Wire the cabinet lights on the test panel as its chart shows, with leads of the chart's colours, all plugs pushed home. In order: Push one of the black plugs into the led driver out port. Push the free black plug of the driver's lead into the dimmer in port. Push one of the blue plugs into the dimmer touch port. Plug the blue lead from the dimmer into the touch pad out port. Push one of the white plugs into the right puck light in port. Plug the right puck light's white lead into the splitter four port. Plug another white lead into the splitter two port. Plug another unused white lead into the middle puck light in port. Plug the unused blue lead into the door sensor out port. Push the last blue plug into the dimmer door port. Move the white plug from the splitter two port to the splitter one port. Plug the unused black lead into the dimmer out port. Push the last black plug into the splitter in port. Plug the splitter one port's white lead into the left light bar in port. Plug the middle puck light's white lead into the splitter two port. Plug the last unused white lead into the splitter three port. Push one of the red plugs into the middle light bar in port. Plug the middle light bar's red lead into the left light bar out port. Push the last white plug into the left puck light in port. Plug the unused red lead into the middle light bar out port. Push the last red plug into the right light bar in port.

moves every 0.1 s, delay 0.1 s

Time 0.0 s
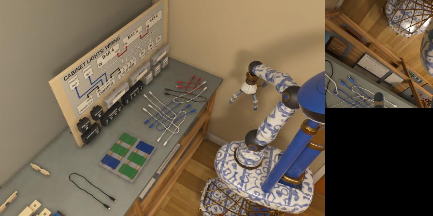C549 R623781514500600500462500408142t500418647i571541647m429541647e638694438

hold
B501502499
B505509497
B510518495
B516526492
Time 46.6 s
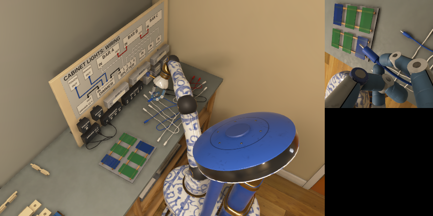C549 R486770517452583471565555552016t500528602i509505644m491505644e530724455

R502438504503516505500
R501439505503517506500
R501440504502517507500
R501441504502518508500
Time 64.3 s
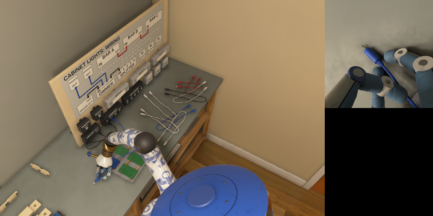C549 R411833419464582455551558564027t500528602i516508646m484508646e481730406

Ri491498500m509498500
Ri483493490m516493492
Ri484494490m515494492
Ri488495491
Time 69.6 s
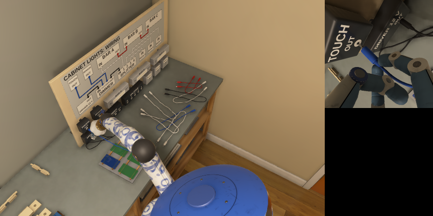C549 R400799472451581531569558456015t500528600i508503643m490503644e480723392

R497499502
R498499501
hold
hold
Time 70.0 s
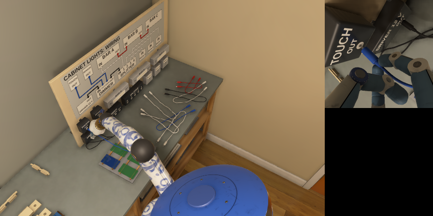C549 R399799472451581531569558456015t500528600i508503643m490504644e480724393

R496499502
R493498504
R490498506
R489499506
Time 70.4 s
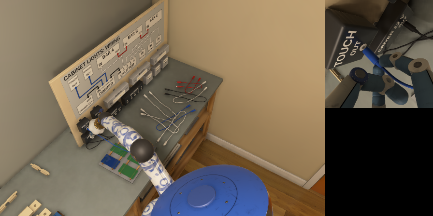C549 R398799473451581531569558456017t500528600i508505643m490506644e479724393

R489498507
R489497507t500500502
R490499506i491492494m510491494
Ri491491494
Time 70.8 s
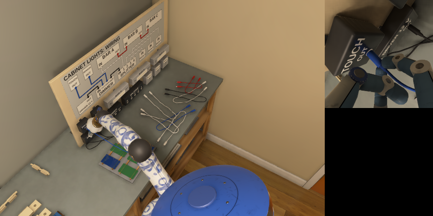C549 R395798475452582531569558456022t500528602i507510643m490512646e476727395

Ri491491494m510491494
Rt500500498
Ri504502499m496502500
Ri508504499m493503500
Rm491504500
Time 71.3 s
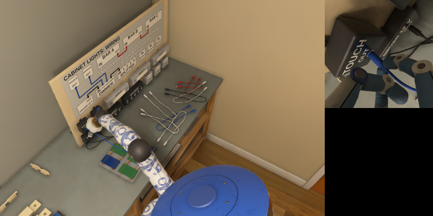C549 R395798475451582531569558456025t500528600i509513643m488514646e476727395

Ri509502498m492502499
Rt500500501i507502499m499500500
Rt500500502i503499503m502496501
Ri498495503m503495501
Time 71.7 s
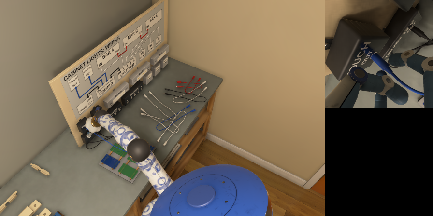C549 R394798476451581531569558457035t500528601i519515642m482515646e475727395

Ri495494502m502495501
Ri498496503
hold
Rm500499500
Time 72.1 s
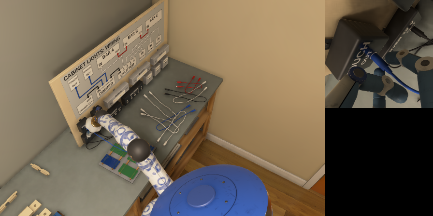C549 R394798476451581531569558457029t500528602i517510647m484510647e476727395

hold
hold
R509489496
R521479492
R536475492
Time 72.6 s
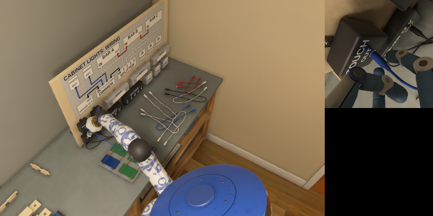C549 R396795475451581532568559457029t500528602i517510647m483510647e477726395

R547481495
R555493501499502499500
R558504506499505499500
R557514510499507499500
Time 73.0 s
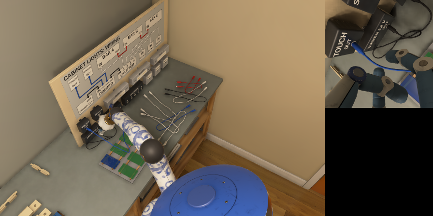C549 R420790474452581533567559454029t500528602i517510647m483510647e492716387

R555520512499508499500
R550523514499509499500
R542523513499509498500
R525515508
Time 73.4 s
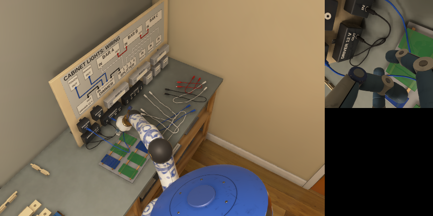C549 R441799479457582538561558445029t500528602i517510647m483510647e498714387

R509506503500502499500
hold
R500500500
hold
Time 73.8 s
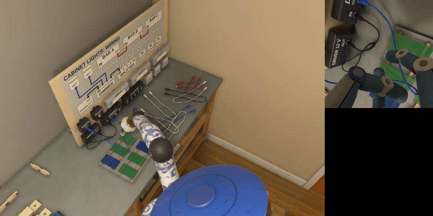C549 R443801480458582539560557444029t500528602i517510647m483510647e498714388

B500496500
B500488500
B500479500
B500470499
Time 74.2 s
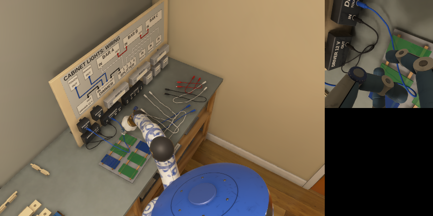C549 R446801484458582539561557444029t500528602i517510647m483510647e501714392

B500462499
B500456500
B500451500
B500447499
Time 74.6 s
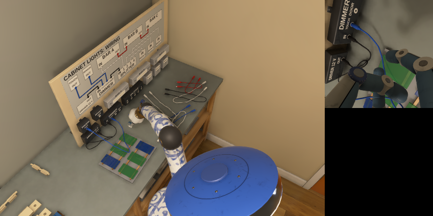C549 R456801499458582539560557444029t500528602i517510647m483510647e511714407

B500444499
B500442499
B500443499
B500446499
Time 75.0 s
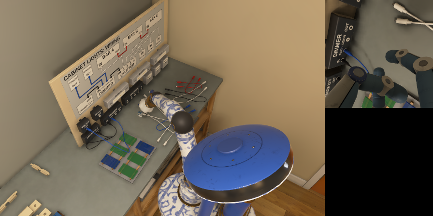C549 R470801519458582539560557444029t500528602i517510647m483510647e525714427

B500449500
B500453500
B500460499
B500467499
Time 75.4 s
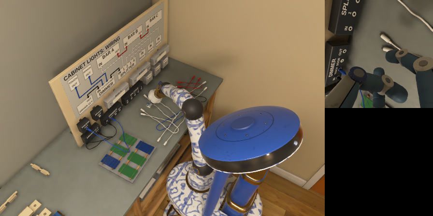C549 R481801536458582539560557444029t500528602i517510647m483510647e536714443

B500476500
B500485500
B500493500
hold
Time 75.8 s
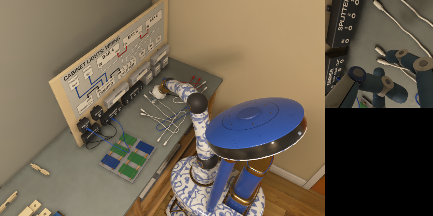C549 R485801542458582539560557444029t500528602i517510647m483510647e540714449

hold
hold
hold
R499504518500504500500
R499509536500507500500
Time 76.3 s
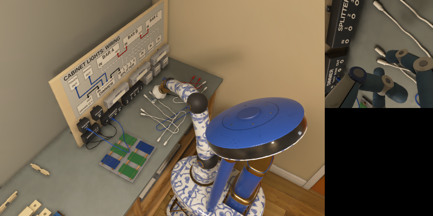C549 R485801542459582539560557444029t500528602i517510647m483510647e538715451

R499515547500509500500
R502517548500509501500
R503521547501508501500
R503525544501506500500
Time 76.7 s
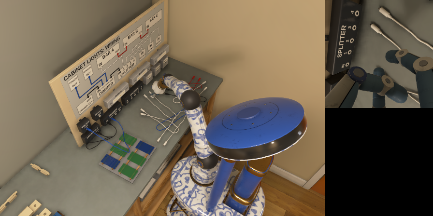C549 R486807562464582543553557436029t500528602i517510647m483510647e530725465

R502527536501504500500
R502528526
R501527516
R501524508
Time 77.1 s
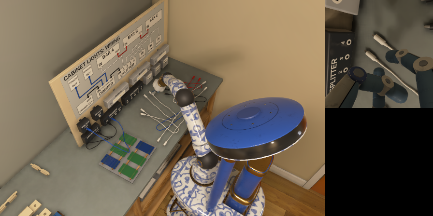C549 R487817575466582545550557434029t500528602i517510647m483510647e528733474

R500514503
hold
hold
hold
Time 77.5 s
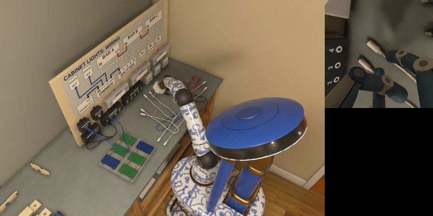C549 R487824577466582546550557435029t500528602i517510647m483510647e527736478

hold
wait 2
R501500501
hold
hold
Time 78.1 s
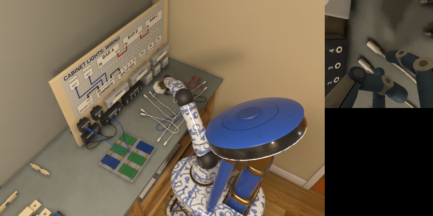C549 R487824577466582546550557435029t500528602i517510647m483510647e527736478

hold
R494506504500498500500
R489512508500497500500
R488515509
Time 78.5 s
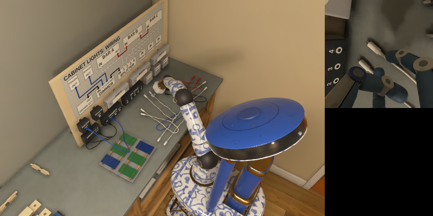C549 R485826579465582545551557436029t500528602i517510647m483510647e527739480

R490513506
R493512503
R496511502
R498509502
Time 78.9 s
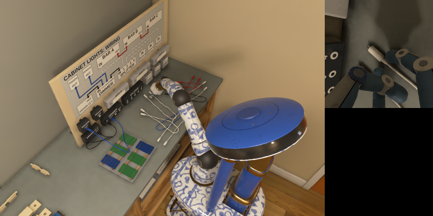C549 R482832581465582545551557436029t500528602i517510647m483510647e525743483

R499508501
R500505500
hold
R500503501500499500500i501505502m499504502
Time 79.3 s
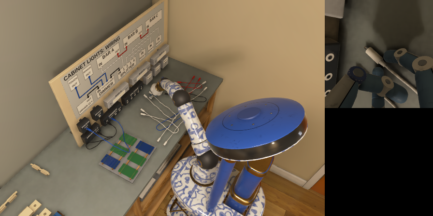C549 R482833581464582545551557436027t500528602i516507646m484508646e525744483

Ri502507502m499506502
Ri502509503m499508503
R499504500i490499500m510499500
Ri484493493m516493492
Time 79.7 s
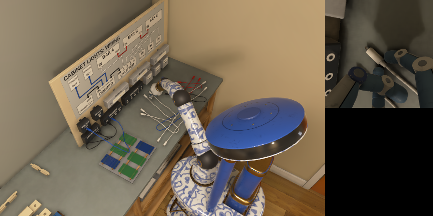C549 R481833581464582545552558437027t500528602i516509646m484509647e525744484

Ri485493492
Ri494498496m507498496
Ri495502498m506501498
hold
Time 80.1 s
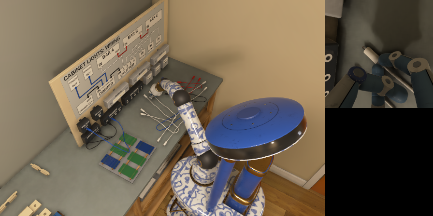C549 R481834581464582545552557436016t500528602i509504644m491504644e525744484

Rm507500498
hold
hold
hold
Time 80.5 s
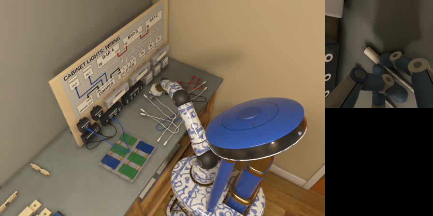C549 R481834581464582545552557437016t500528602i509505644m491504644e525744484

Rt500500499i484492489m516492489
hold
Rt500500501
Ri486497492m514498492
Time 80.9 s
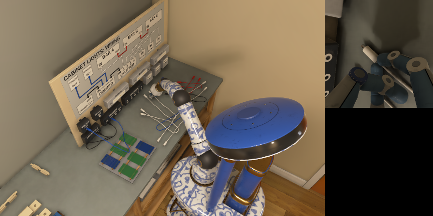C549 R481834581464582545552557436014t500528601i508500642m492499642e525744484

Ri486499493m513500493
hold
hold
hold
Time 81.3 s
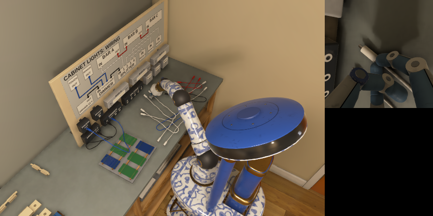C549 R481834581464582545552557436012t500528603i507500642m493500642e525744484

hold
hold
R500485499
R501469499
R501454498
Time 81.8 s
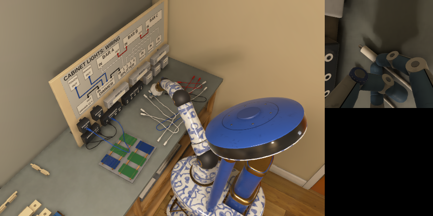C549 R481832581464582545552557436012t500528603i507500642m493500642e525743483

R501447497
R502442495
R503440493500499501500
R503439491500498502500t500500498
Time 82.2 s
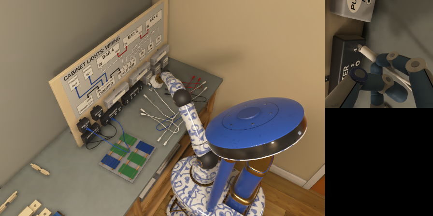C549 R482807579464582545552558437012t500528603i507500642m493500642e526733474

R503438491501498502500t500500497
R503439489501497503500
R504440488502496504500
R505440487502495505500
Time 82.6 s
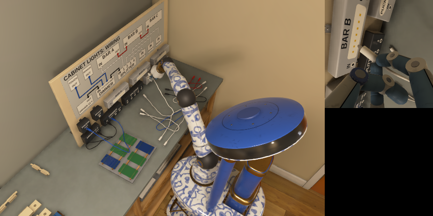C549 R483781575459579545551561440012t500528600i507500642m493500642e531726467

R505440486502495505500
R505441486503494506500
R504441485503494507500
R505441483504494507500
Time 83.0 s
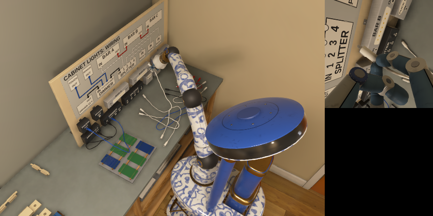C549 R485756569449574545551568446012t500528600i507500642m493500642e538720462

R504442482504493507500
R504443481504493508500
R505443481505493508500
R505443479506493509500
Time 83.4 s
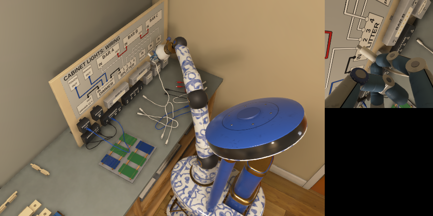C549 R486731561438565544548576455012t500528600i507500642m493500642e543717458

R504443478506492509500
R503444477506493509500
R503446477507493510500
R502447474508493510500
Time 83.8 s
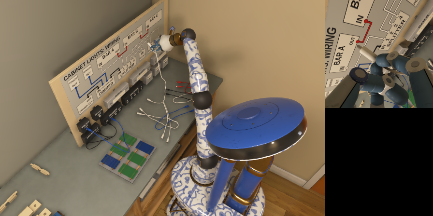C549 R487707551426552543542585467012t500528600i507500642m493500642e547715455

R502448473508493510500
R499450471508494510500
R497453468508494510500
R491459463507495509500
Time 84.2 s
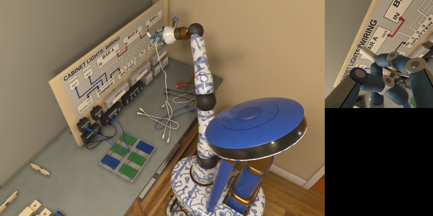C549 R487685539416536541531593482012t500528600i507500642m493500642e550713450

R486468460505496508500
R481482461503494504500
R479494465501491500500
R476499465499490498500
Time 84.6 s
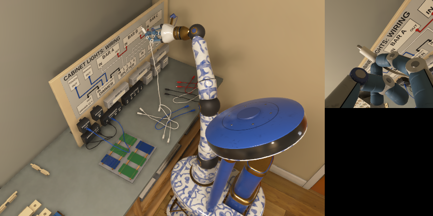C549 R481673522411527536525596490012t500528600i507500642m493500642e552710441

R473500461499489498500
R472500457500487498500
R471500456500486499500
R471500457499487500500
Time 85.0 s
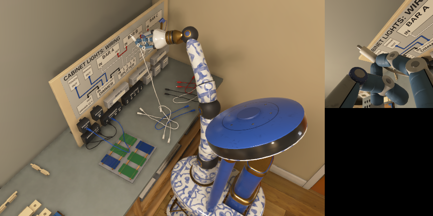C549 R469673505407529520529596494012t500528600i507500642m493500642e551710437

R471500457499487500500
R471500457500487501500
R472500460500488502500
R476500464500489502500
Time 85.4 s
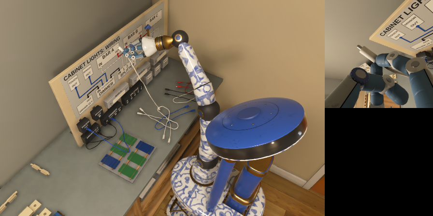C549 R456673487404528503528596499012t500528600i507500642m493500642e550709434

R481500471500491502500
R489500483500495502500
hold
hold
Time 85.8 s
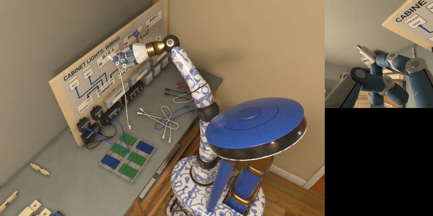C549 R449673476404526493526597502012t500528600i507500642m493500642e550709433

R500500501
hold
hold
B500498500
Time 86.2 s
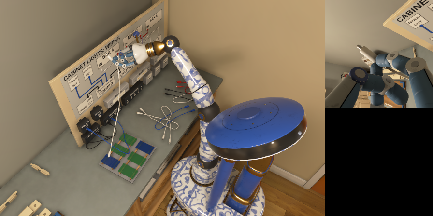C549 R449673476404526493526597502012t500528600i507500642m493500642e550709433

B500493500
B500486500
B500478500
B501471500
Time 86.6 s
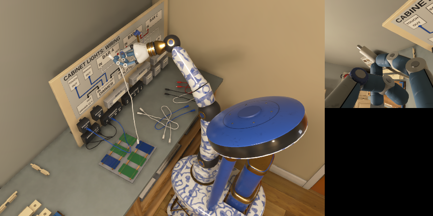C549 R451673480404526493526597502012t500528600i507500642m493500642e553709438

B501464500
B501457500
B500452500
B500447500
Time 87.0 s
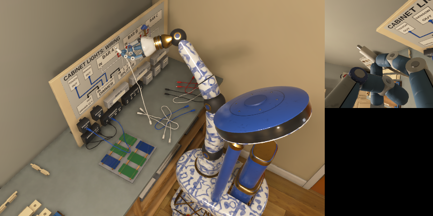C549 R458673491404526493526597502012t500528600i507500642m493500642e559709448

B501444500
B501441500
B501440500
B501440500
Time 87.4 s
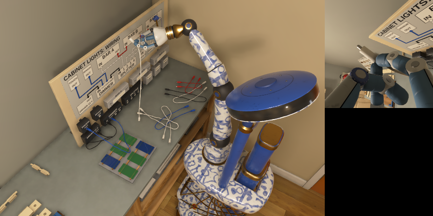C549 R473673513404526493526597502012t500528600i507500642m493500642e576709473

B501442500
B501443500
B501446500
B501450500
